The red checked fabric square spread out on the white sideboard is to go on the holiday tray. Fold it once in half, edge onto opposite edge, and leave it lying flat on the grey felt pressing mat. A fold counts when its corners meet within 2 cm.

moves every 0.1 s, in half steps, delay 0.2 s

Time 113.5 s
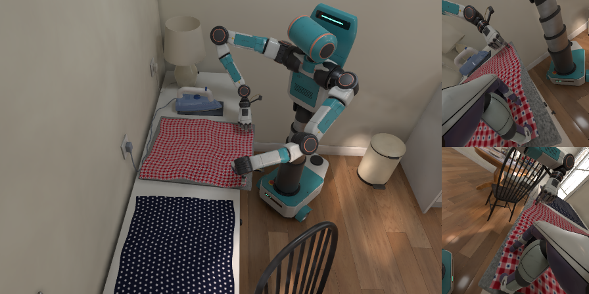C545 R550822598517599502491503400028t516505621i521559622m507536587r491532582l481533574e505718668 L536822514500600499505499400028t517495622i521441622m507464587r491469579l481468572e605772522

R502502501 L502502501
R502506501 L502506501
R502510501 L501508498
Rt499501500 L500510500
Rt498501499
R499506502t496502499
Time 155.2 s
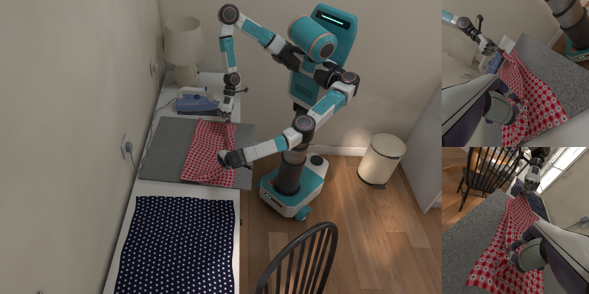C545 R519804597500600499474499403000t522547619i521561622m507536587r491531582l481533574e515685660 L513804509467594501500501400000t523451618i521437623m507464587r491469579l481468572e597744515

hold
L500498504
L497498505
R500500500
hold
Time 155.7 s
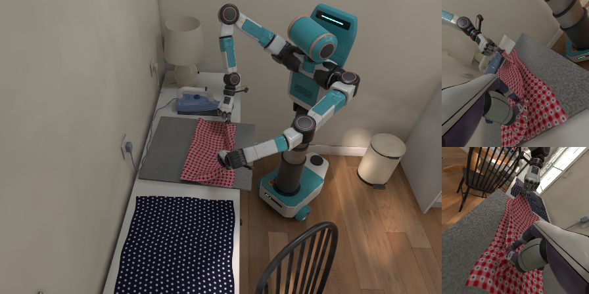C545 R519803597500600499474499403000t522547619i521561622m507536587r491531582l481533574e515685661 L513804510467594501500501400000t523451618i521437623m507464587r491469579l481468572e597744515

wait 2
R502498501
hold
R509506500e495510502 L512506499
R519516498e487522498 L522516496
R526522497e484528496 L530524495502502501500
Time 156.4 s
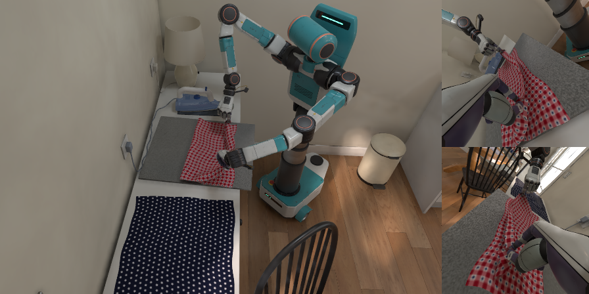C545 R519804597499600499474499403000t522547619i521561622m507536587r491531582l481533574e515686661 L513804510467594501500501400000t523451618i521437623m507464587r491469579l481468572e599745514

R530526499500498500500e482534496 L531528496
R529530501e480540499 L529532496503502499500
R524532501500498500500e480544499 L525534499
R514538503 L515538505
R504540502 L506540510501502498500
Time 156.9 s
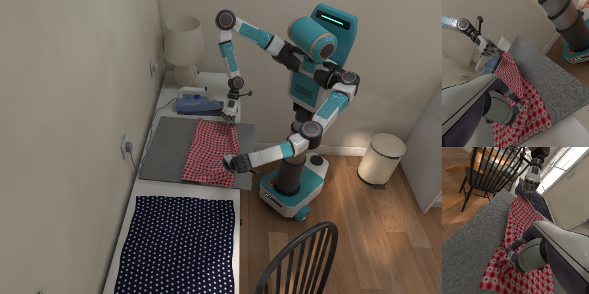C545 R526811597500600500475500403000t522547619i521561622m507536587r491531582l481533574e510696660 L521812508467594503499502400000t523451618i521437623m507464587r491469579l481468572e606749510

R496538503 L498534513
R492530503 L495526511
R494522499 L496518507
R496516498 L497514505
R496508498 L498508504
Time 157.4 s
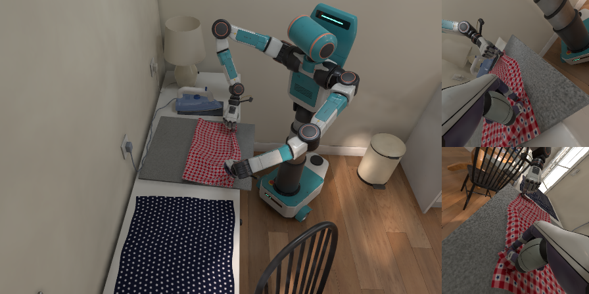C545 R526821597500600500475500403000t522547619i521561622m507536587r491531582l481533574e506706659 L522821511468595503498503400000t523451618i521437623m507464587r491469579l481468572e604754513

hold
Li500506499
R500502500 Li500510498
hold
R500500500 L500500500i500510498
R497486501 L496486498500498500500i500510498
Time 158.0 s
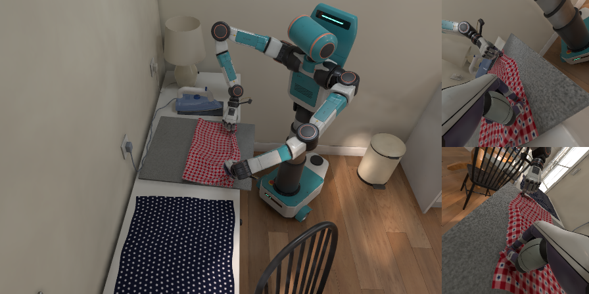C545 R526822597500600499475499403000t522547619i521561622m507536587r491531582l481533574e506707659 L521822512468595503498503400000t523452618i521438623m507464587r491469579l481468572e603754514

R494466504e513462506 L494466499
R490438506e524436519 L487436500500496500500i500507499
R485414508500498500500e538412526 L481414502499496497500i500504499
R478404509 L477402502500494496500
R470406510 L471406504502494496500i499503499e477446506
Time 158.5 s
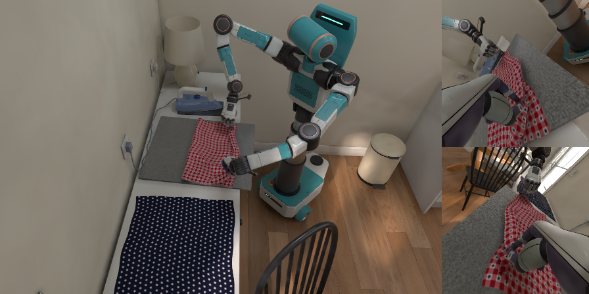C545 R523810598500600499476499403000t522547619i521561622m507536587r491531582l481533574e511694664 L519810511469595502501503400000t523452618i522438623m507464587r491469579l481468572e604748511

R466408510 L464410504501490494500
R462408510 L457408505501488494500
R454410511 L453412510499484497500
R450414511 L450416511495478502500
R449418508 L451420509492476507500
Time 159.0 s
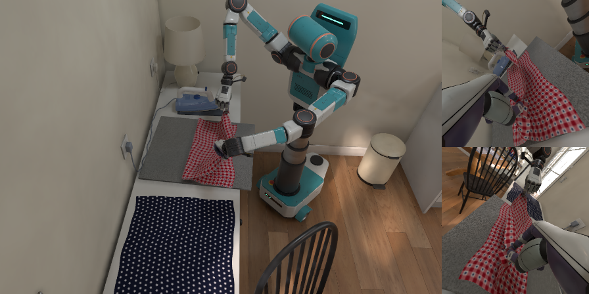C545 R513784601500600499476499403000t522547619i521561622m507536587r491531582l481533574e528673674 L508784513473596500512503401000t523451618i521437623m507464587r491469579l481468572e594734517

R446420509 L448422510493476510500
R438422512 L441428511494474513500e487458518
R434426512e521490515 L437432513494472517500
R432434511 L436438513495472520500
R432440511e496510513 L436446511496472521500
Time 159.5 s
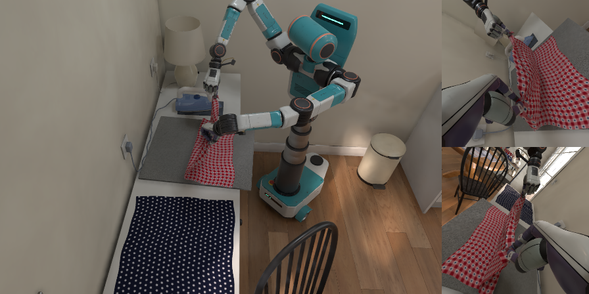C545 R496762604500600500476500403000t522547619i521561622m507536587r491531582l481533574e539665679 L492763515466593486536499407000t523451618i521437623m507464587r491469579l481468572e590723521

R430454510e484518510 L434460512498472521500
R428472511 L434472512497472523500
R426496510 L434494512499472524500
R424518509 L436514513498474526500
R426542510 L438536512496476525500
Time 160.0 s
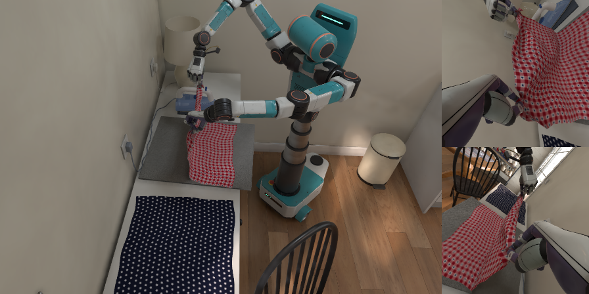C545 R476752606500600500476500403000t522547619i521561622m507536587r491531582l481533574e533670680 L473754518453584473559508420000t523451618i521437623m507464587r491469579l481468572e586720527

R431562508 L445552511497476523500
R444568505 L458558508499480520500
R461566503 L470556505498486517500
R474556503 L480548504498488513500
R481548502 L487538504497490510500
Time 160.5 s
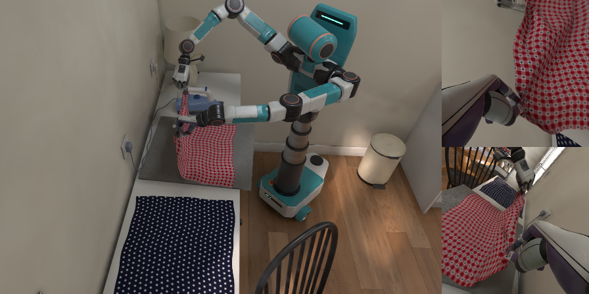C545 R459768608500600500476500403000t522547619i521561622m507536587r491531582l481533574e520685676 L459766520444574462571519433000t523451618i521437623m507464587r491469579l481468572e582730532

R488528501 L494522504
R497510501 L500510500499498502500
hold
hold
hold
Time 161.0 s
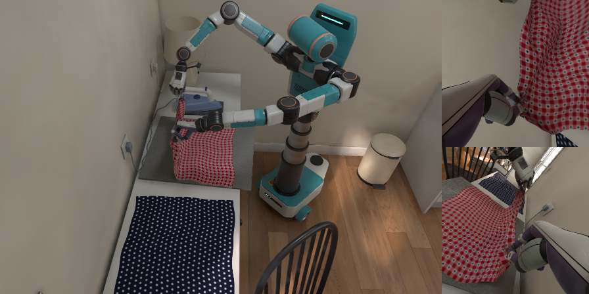C545 R456775608500600500476500403000t522547619i521561622m507536587r491531582l481533574e517689675 L457772521443571458574522436000t523451618i521437623m507464587r491469579l481468572e581734534

hold
hold
R500498496 Le501492498
R500498496 L503498495
hold
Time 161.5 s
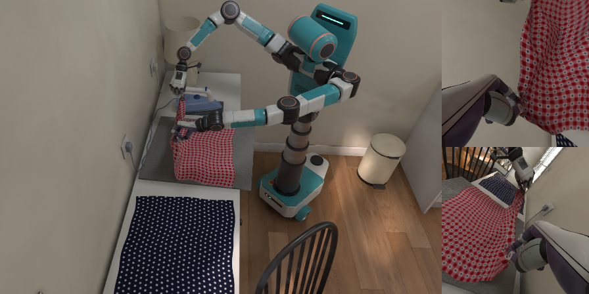C545 R456775608500600500476500403000t522547619i521561622m507536587r491531582l481533574e517689675 L457772521443571458574522436000t523451618i521437623m507464587r491469579l481468572e581733534

R502498501 L502498501
hold
R501498503 L501498503
L501498503
hold
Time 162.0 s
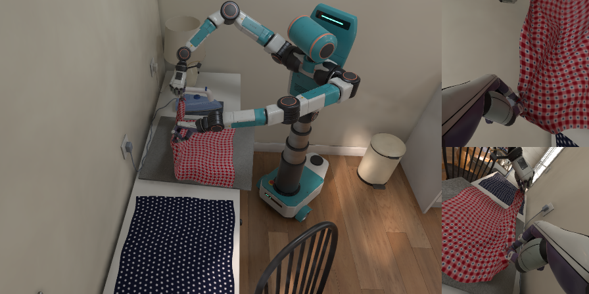C545 R456775608500600500476500403000t522547619i521561622m507536587r491531582l481533574e517689675 L458772520443571458574522436000t523451618i521437623m507464587r491469579l481468572e582733533

hold
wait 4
R503498499 L502498501500502500500
R512494499 L509494500500508496500
R525490499 L520490496501514489500
R541490498 L535490493500520482500
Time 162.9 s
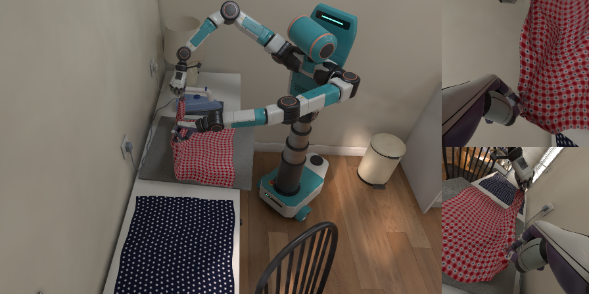C545 R457775608500600500476500403000t522547619i521561622m507536587r491531582l481533574e517689675 L458771521443571459573521435000t523451618i521437623m507464587r491469579l481468572e582733532

R554496496 L547494492500526478500
R562506493 L554506491499526475500
R564518492 L558520491499524475500
R566530493499500497500 L563532487499524475500
R569536492 L565540486499526475500
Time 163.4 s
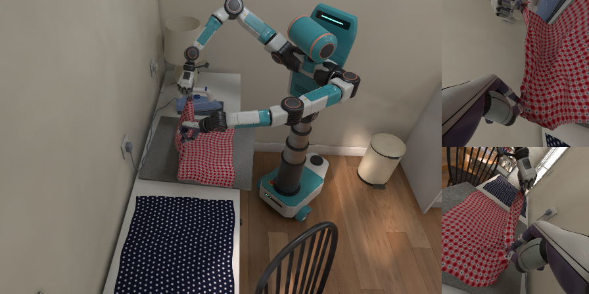C545 R470775607499600500476500403000t522547619i521561622m507536587r491531582l481533574e522682678 L469772519450581470560508421000t523451618i521437623m507464587r491469579l481468572e585731527

R567542491 L564546487500528478500
R566544488 L563550487501528480500
R564550489 L561554486502526483500
R561552490 L558556487502524487500
R559554489 L556560486503524490500e515524487
